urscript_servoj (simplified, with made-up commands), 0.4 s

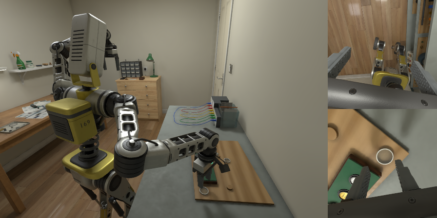R joints 96 142 -105 113 -99 82 -100, 70 -571 63, 0 0 -100, -95 31 0, 47. L joints 155 31 -120 87 -38 103 -132, 368 166 453, 0 0 -100, 0 -100 0, 110. Torso joints 443. Base. Camera -421 -664 591, 81 45 -39, 47 -88 -4
right: servoj([1.6841, 2.4853, -1.8367, 1.9677, -1.7273, 1.4226, -1.7523])
right: rq_move(147)
left: servoj([2.6970, 0.5460, -2.0875, 1.5251, -0.6710, 1.8028, -2.3097])
left: rq_move(0)
set_torso([0.443])
set_base([0.000, 0.000, 0.0000])

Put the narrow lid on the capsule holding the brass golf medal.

right: servoj([1.6306, 2.4838, -1.8894, 1.9443, -1.7169, 1.3213, -1.7254])
left: servoj([2.6969, 0.5467, -2.0879, 1.5271, -0.6716, 1.8012, -2.3094])
set_base([0.000, 0.000, 0.0004])
